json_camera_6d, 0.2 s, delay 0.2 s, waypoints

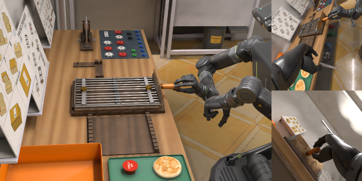R 191 -19 1758, -99 4 -13, 9 -56 -82, 18, tips 15 30 124, 24 62 126, 6 64 125, -10 41 58, -21 39 53. L 294 112 1389, -5 84 54, 72 40 -56, 21, tips 15 -21 124, 15 -72 126, 6 -44 74, -10 -40 66, -21 -39 60. Base. Camera 1803, 5 -84 -54
{"right": {"position": [0.191, -0.019, 1.758], "rotation": [0.102, 0.826, -0.555, 0.086, -0.563, -0.822], "gripper": 0.018, "thumb": [0.015, 0.030, 0.124], "index": [0.024, 0.062, 0.126], "middle": [0.006, 0.064, 0.125], "ring": [-0.010, 0.041, 0.058], "little": [-0.021, 0.039, 0.053]}, "left": {"position": [0.294, 0.112, 1.389], "rotation": [0.687, -0.367, 0.627, 0.725, 0.404, -0.558], "gripper": 0.021, "thumb": [0.015, -0.021, 0.124], "index": [0.015, -0.072, 0.126], "middle": [0.006, -0.044, 0.074], "ring": [-0.010, -0.040, 0.066], "little": [-0.021, -0.039, 0.060]}, "base": [0.000, 0.000, 0.000]}

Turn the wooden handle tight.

{"right": {"position": [0.191, -0.018, 1.758], "rotation": [0.132, 0.050, -0.990, -0.010, -0.999, -0.052], "gripper": 0.003, "thumb": [0.017, 0.044, 0.120], "index": [0.022, 0.054, 0.124], "middle": [0.006, 0.057, 0.123], "ring": [-0.010, 0.042, 0.056], "little": [-0.021, 0.040, 0.052]}, "left": {"position": [0.294, 0.112, 1.390], "rotation": [0.687, -0.367, 0.627, 0.725, 0.404, -0.558], "gripper": 0.023, "thumb": [0.015, -0.021, 0.124], "index": [0.015, -0.072, 0.126], "middle": [0.006, -0.044, 0.074], "ring": [-0.010, -0.040, 0.066], "little": [-0.021, -0.039, 0.060]}, "base": [0.000, 0.000, 0.000]}
